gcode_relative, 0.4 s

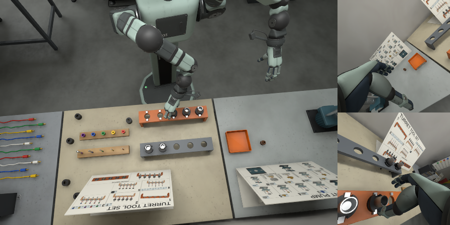R 460 -69 157, -1 0 -100, 65 -76 0, 66, tips 13 0 104, 20 78 105, 5 78 105, -8 34 55. L 429 347 354, 0 0 -100, -100 0 0, 81, tips 13 10 103, 18 -89 104, 3 -89 105, -11 -90 102. Base. Camera 785 -162 1087, -33 7 -94, 23 97 0

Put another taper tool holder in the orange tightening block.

T1 G91 G1 X75.1 Y-41.9 Z14.0 A0.3 B-0.2 C36.5 S65.5
T2 G91 G1 X0.4 Y-0.4 Z0.0
